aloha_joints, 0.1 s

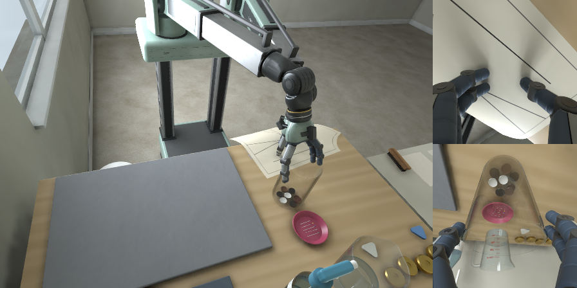R joints -16 91 262 0 -64 -90, 811 53 145, 44 12 -89, -28 96 0, 112, tips 0 -65 146, 12 64 147, -12 64 147. L joints -4 81 162 0 -81 138, 624 131 17, 0 0 -100, 70 -72 0, 42, tips 0 30 145, 12 -29 147, -12 -29 147. Torso joints 701. Camera 1142 -363 679, -64 28 -72, 31 95 9
[-0.070, 1.416, 0.162, -0.004, -1.415, 2.410, 0.33, 0.000, 0.030, 0.145, 0.012, -0.029, 0.147, -0.012, -0.029, 0.147, -0.286, 1.589, 0.262, -0.007, -1.119, -1.563, 0.89, 0.000, -0.065, 0.146, 0.012, 0.064, 0.147, -0.012, 0.064, 0.147, 0.701]

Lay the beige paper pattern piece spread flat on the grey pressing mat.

[-0.068, 1.413, 0.161, 0.000, -1.408, 2.410, 0.33, 0.000, 0.030, 0.146, 0.012, -0.029, 0.148, -0.012, -0.028, 0.147, -0.287, 1.632, 0.261, -0.007, -1.163, -1.562, 0.89, 0.000, -0.066, 0.146, 0.012, 0.064, 0.147, -0.012, 0.064, 0.147, 0.701]
